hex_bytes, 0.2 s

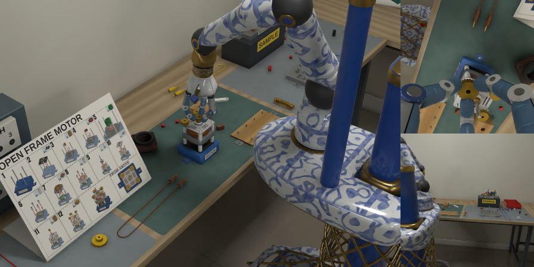R -1 1057 1448, -5 100 -2, -72 -2 70, 18, tips 0 -16 146, 16 9 146, -15 9 146. Base. Camera 1257, 0 61 79, 100 0 0

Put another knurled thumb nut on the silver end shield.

72C89591B7F780381AFA4800800800800800800800800800800800800
